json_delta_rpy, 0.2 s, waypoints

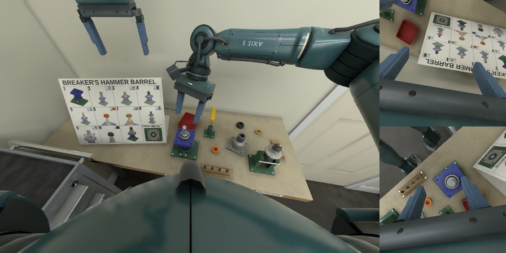R 413 10 239, -29 22 -93, 59 81 1, 62. L 499 185 407, 0 0 -100, 0 100 0, 110. Base. Head 0 50. Camera 106 0 544, 64 0 -77, 0 -100 0

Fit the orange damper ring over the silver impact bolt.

{"right": {"position": {"x": -13.3, "y": -12.7, "z": -4.8}, "rotation": {"roll": -1.5, "pitch": -2.0, "yaw": 1.5}}, "left": {"position": {"x": 0.2, "y": -0.1, "z": 0.0}}, "head": {"pan": -0.1, "tilt": -0.1}}
